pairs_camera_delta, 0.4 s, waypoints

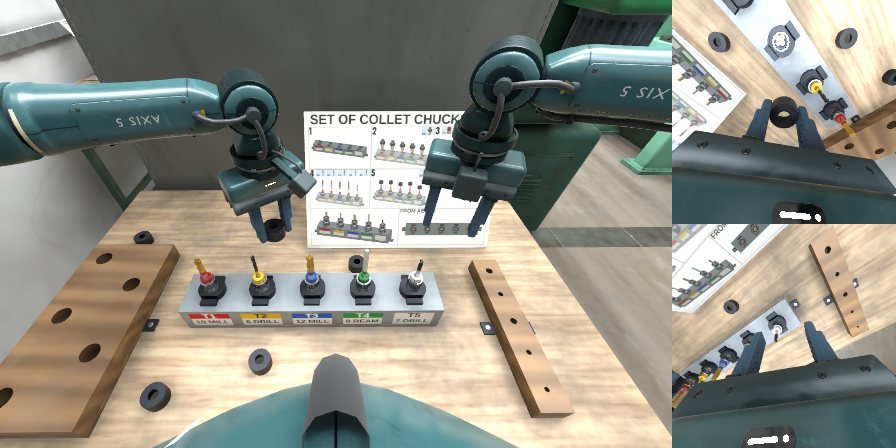R 176 -3 435, 1 72 70, 93 25 -26, 56. L -104 8 475, -1 72 69, -82 40 -42, 35. Base. Head 0 44. Camera 507, 0 -72 -69

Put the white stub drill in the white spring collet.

R: position x=+4 y=+3 z=+6 rotation rx=+0.0 ry=-4.3 rz=-4.0 | L: position x=+60 y=+28 z=-41 rotation rx=-0.3 ry=-19.7 rz=-19.5 grip=-10 | base forward=+0 left=+0 turn_left=+0.0
